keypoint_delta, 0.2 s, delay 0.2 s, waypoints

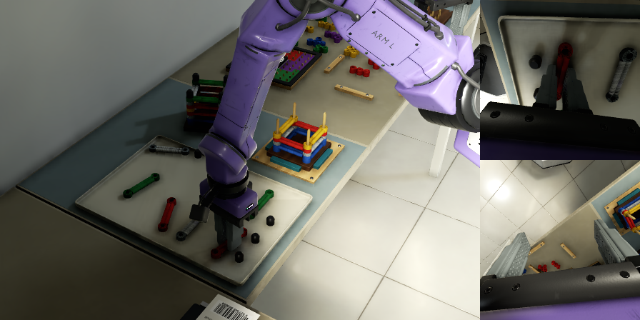R 387 581 1132, 0 100 0, -88 0 -48, 94. L -20 819 811, 0 100 0, -75 0 67, 14. Base. Camera 1622, 0 62 79, 100 0 0

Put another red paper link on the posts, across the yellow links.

R500500500 L522422542500500491500500508 B500500500
